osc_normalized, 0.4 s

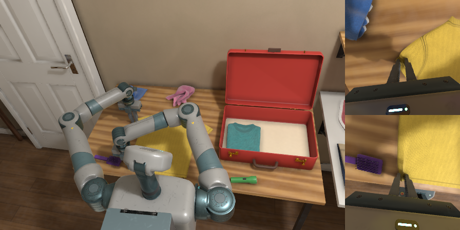R 374 232 775, 0 0 -100, -8 -100 0, 15. L 695 291 775, 0 0 -100, -8 -100 0, 16. Base. Camera -439 -251 2050, 67 18 -72, 14 -98 -11

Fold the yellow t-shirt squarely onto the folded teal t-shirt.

[-0.003, -0.031, 0.000, 0.003, 0.000, -0.001, 0.88, -0.007, -0.026, -0.006, 0.003, -0.002, 0.000, 0.88, 0.000, 0.000, 0.000]
